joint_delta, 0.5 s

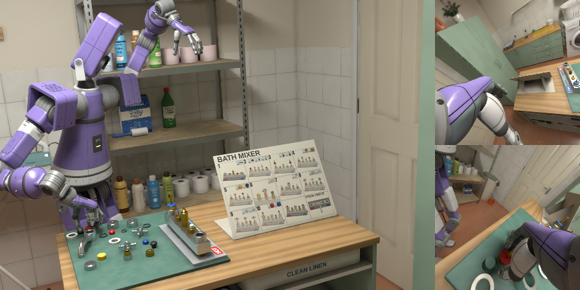R joints -10 47 13 112 81 -76 -63, 285 -307 40, 0 0 -100, 38 92 0, 40, tips 15 19 124, 23 75 125, 6 74 125, -10 40 66. L joints 16 133 35 95 126 -83 28, 348 279 616, 0 0 -100, -100 0 0, 96, tips 15 12 123, 21 -106 124, 4 -106 125, -13 -107 122. Torso joints 525. Base. Camera 1572 -1348 704, -54 81 -24, 84 54 -7

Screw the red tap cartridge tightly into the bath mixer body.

R504499494493499502493472t500507501i500490500m500490500r500500500 B500500500
